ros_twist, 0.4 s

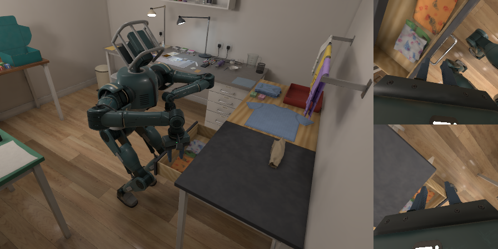R 499 -299 917, 1 1 -100, -58 -82 -1, 44. L 286 33 796, 26 1 -96, -87 -43 -24, 30. Base. Camera 871 -914 1592, -39 73 -57, 86 51 6

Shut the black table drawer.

right_twist: {linear: {x: 0.000, y: 0.000, z: 0.000}, angular: {x: 0.00, y: 0.00, z: 0.00}}
right_gripper: {position: 0.044}
left_twist: {linear: {x: -0.057, y: -0.004, z: -0.033}, angular: {x: 0.17, y: -0.15, z: -0.62}}
left_gripper: {position: 0.027}
cmd_vel: {linear: {x: 0.000, y: 0.000}, angular: {z: 0.000}}
